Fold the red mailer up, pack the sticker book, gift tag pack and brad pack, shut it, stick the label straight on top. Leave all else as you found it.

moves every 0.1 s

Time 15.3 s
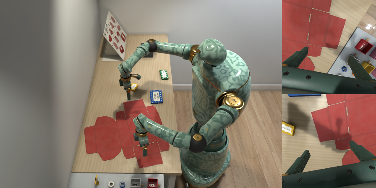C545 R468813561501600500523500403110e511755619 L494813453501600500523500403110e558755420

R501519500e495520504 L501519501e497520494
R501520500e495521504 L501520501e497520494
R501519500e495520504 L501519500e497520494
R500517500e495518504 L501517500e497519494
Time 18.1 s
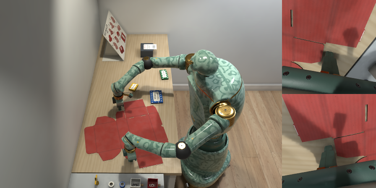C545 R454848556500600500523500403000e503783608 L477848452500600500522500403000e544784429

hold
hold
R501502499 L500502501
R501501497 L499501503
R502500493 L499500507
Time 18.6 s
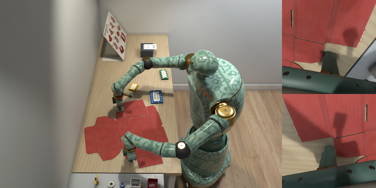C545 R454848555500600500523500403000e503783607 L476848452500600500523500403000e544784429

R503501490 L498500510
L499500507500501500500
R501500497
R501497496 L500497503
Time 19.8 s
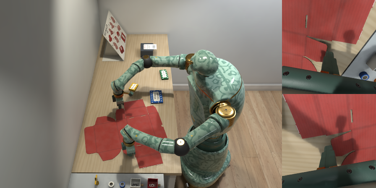C545 R455839552500600501522501403000e502778605 L475839456500600499522499402000e542779431

hold
R500507501 L501507499
R499514505 L502514495
R499518508 L502518493
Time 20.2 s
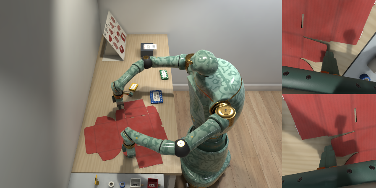C545 R454843553500600501522501403000e503780606 L476843454500600499522499402000e543780430

R499517508 L502517493
R500512506 L502512495
R500506501499501500500 L501507498501500500500
R501502497497500499500 L500502502503500501500
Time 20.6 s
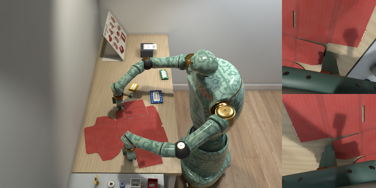C545 R454848555500600499522499402000e503783607 L476848453500600501522501402000e544784429

R502500495494500499500 L500500505506500502500
R502498496488500497500 L500498505512500503500
R502496497482500496500 L500495504518500504500
R502495494478500496500 L499494506522500504500
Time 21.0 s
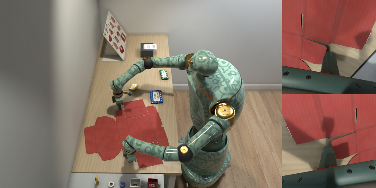C545 R454847553505598479522479405000e505786612 L476847454495598521521521405000e547786426

R502493491478500496500 L499493509522500504500
R503491489482500496500 L498491511518500504500
R503489487488500497500 L498490514511500503500
R504489484498500499500 L497489516502500500500
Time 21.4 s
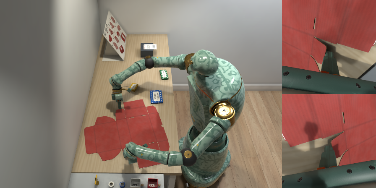C545 R455843550509591459520457412000e507789617 L475843458490591541520542412000e551789422

R505489482506500501500 L497489518495501498500
R504488484512500503500 L497487516488500497500
R505487484517500504500 L498487517483500497500e482477517
R504489482520500504500 L497489519480500496500
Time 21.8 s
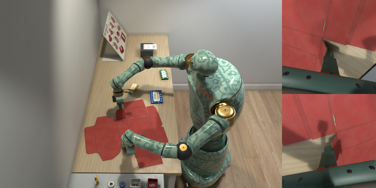C545 R457838543505597476521476405000e504783610 L473838465495597524522524405000e545783427

R504491481521500504500 L496491519479501496500
R504494481518500504500 L496494519482500496500
R505497481513500504500 L497497519487500497500
R505500482508500502500 L497501519493500499500
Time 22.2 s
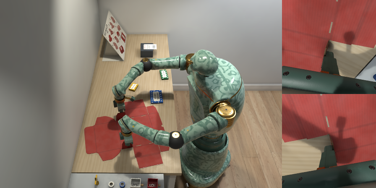C545 R459836534500600499522499402000e501777595 L472836473500600501522501402000e537776440

R504503483 L497504518497500500500
R504507483 L497507517
R504511484 L497511516
R504514485 L498514515
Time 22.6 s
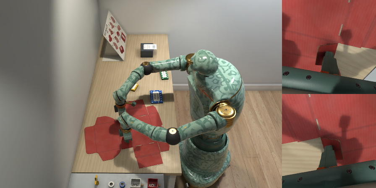C545 R460840527501600500522500402000e501778587 L470840480500600500523500403000e534778446

R503516487 L498516513
R503516491 L499516510
R502513494 L499513506
R501507498 L500507503
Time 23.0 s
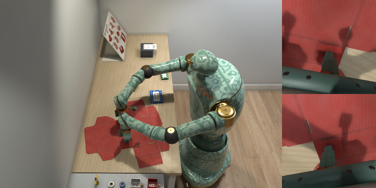C545 R461846524501600500522500402000e502782582 L469846483500600500522500403000e533782451

R501501500 L501501500
R500493504 L501493496
R499484509 L502485491
R497478516e497485517 L504478484
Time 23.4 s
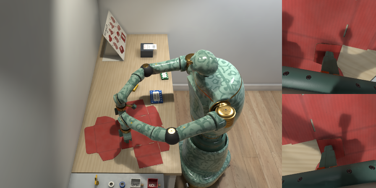C545 R460842526500600500522500402000e502781584 L470842481500600500522500403000e533780449

R496479521 L506479479
R494484526500500500500 L506484474
R496490531 L509490470
R507496535 L519495472
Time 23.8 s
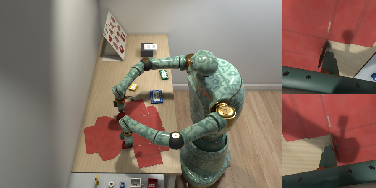C545 R459836538500600500522500402000e501776595 L473836469500600500522500403000e537777439

R519499537 L532499475
R531501536 L544501480
R540501534 L551501485
R547501530 L555501491
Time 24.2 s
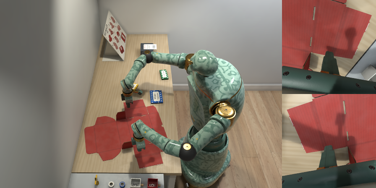C545 R472837553499600500522500402000e504775615 L492836462499600500522500403000e549776422

R550501525 L556501497
R552501524 L557501500
R551501523 L556501501
R543501519 L548501501
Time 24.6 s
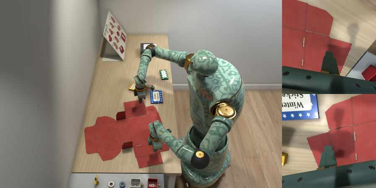C545 R493837563499600500522500402000e511774631 L515837462499600500522500403000e562775410

R534501514 L537500500
R519501508 L521500500
R507500503
hold
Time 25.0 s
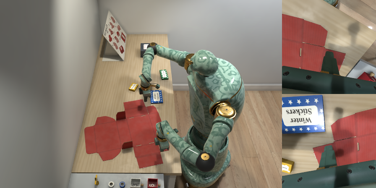C545 R500837566500600500522500402000e515774637 L522837462500600500522500403000e568774406

hold
hold
hold
R507501502 L508502501
R514505504 L514505501
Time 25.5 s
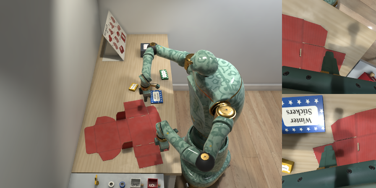C545 R501838566500600500522500402000e515774637 L523837462500600500522500403000e568774406

R513512503 L513511501
R508518501 L508517501
R503518500 L504519501
R501515500 L501515501
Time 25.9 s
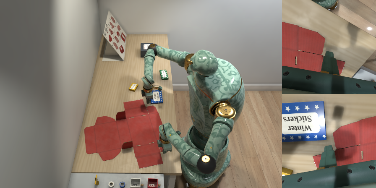C545 R504844567500600500522500402000e516777638 L527844463500600500522500403000e570778406

R501512500 L501512501
R501510500 L501510500
R500507500 L500508500
R500505500 L500505500
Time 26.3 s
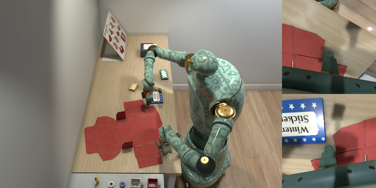C545 R504848567500600500522500402000e516780637 L527848463500600500522500403000e570780406

R500504500 L500503500
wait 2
R500502499 L500502502
R501500497 L500500503
R502500493 L499500507
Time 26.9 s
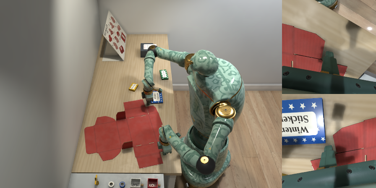C545 R505848567500600500522500402000e515780637 L527848463500600500522500403000e569780406

R502500491 L498500509
L499500506
R500499498 L499499503
R501496497 L500496503
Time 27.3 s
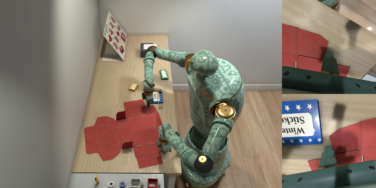C545 R505848565500600501522501402000e514780635 L527848465500600499522499403000e567780407

R501492497 L500492503
R502487496 L500486505
R502484494 L499483506
R502483492 L499483508
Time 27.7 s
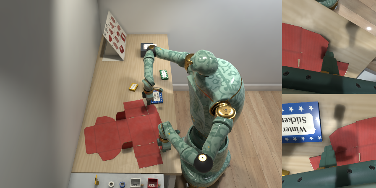C545 R505844564500600501522501402000e513777634 L527843466500600499523499403000e566777407

R502484492 L499485508
R502489494 L499490507
R502496496
hold
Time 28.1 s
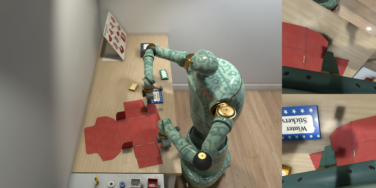C545 R505839563500600501522501402000e513774633 L526839467500600499522499403000e565775408

L500500502
R501501499 L500501501
R500507502 L501507498
R500513506 L502513494
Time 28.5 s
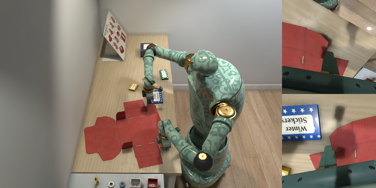C545 R505841564500600501522501402000e513775634 L526841466500600499522499403000e566776408

R499517508 L502517492
R499517508 L502517492
R499512506 L502513495
R500507502499500500500 L501507498
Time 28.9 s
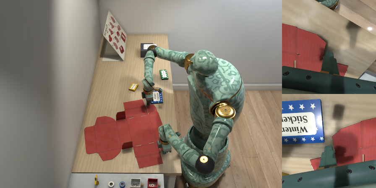C545 R505847566500600500522500402000e515779636 L527847464500600500522500403000e569780406

R501503498497500500500 L500502502503500501500
R502500495494500499500 L499500505507500502500
R502497495488500497500 L500498505512500503500
R502496496482500496500 L500496505518500503500
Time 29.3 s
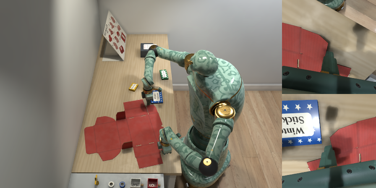C545 R505847564503599487522487403000e518781640 L527847465497599513522513403000e573781405

R502495495478500495500 L500494506522500504500
R503493492478500495500 L499493509522500505500
R503491489482500496500 L498491511517500504500
R503489487488500498500 L497490513511500503500
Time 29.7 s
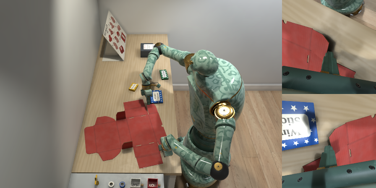C545 R506844562509592461520460411000e527783650 L526844468491592539521540411000e585783400

R503489485497500500500 L497489515503500501500
R504489483506500501500 L497489516495501498500
R504488484513500502500 L497488515488501497500
R505487484517499503500 L498488517483500496500
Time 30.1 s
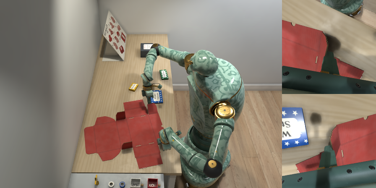C545 R507839556507595470521469407000e521781644 L525839474494595530521531407000e577782402

R504489482519499504500 L497489518480500496500
R504492481520500505500 L496491519479500496500
R504495481518500505500 L496494519482500497500
R504497482514500504500 L496497518486500498500
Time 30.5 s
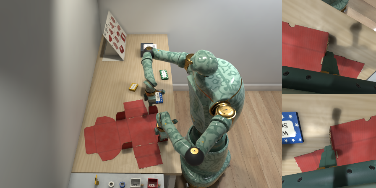C545 R509836548501600496522496403000e508774624 L523836482499600504522504403000e557774414

R504500482 L496500518493500498500
R504503483 L496503518498500499500
R505507483500500500500 L497507517
R505511484 L498511516
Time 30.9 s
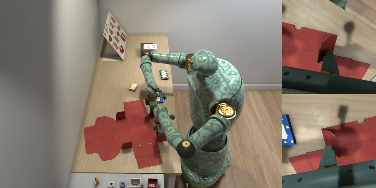C545 R510838540500600500522500402000e504772612 L521838490501600500522500402000e548773423

R504515485 L498515515
R503517488 L498516513
R502516491 L498516510
R502513494 L499513506
